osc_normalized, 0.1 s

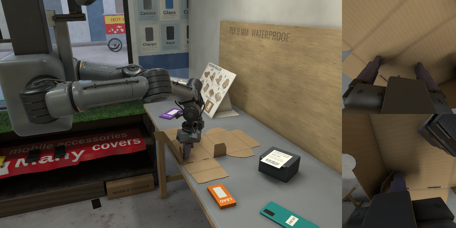R 541 -78 19, -14 -1 -99, 99 6 -14, 0. L 629 44 15, 0 0 -100, -70 -71 0, 86. Base. Camera 207 -1049 637, 25 89 -37, 96 -28 -3

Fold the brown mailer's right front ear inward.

[-0.024, 0.003, 0.005, 0.000, 0.000, 0.000, 1.00, 0.000, 0.000, 0.000, 0.000, 0.000, 0.000, -0.84, 0.000, 0.000, 0.000]
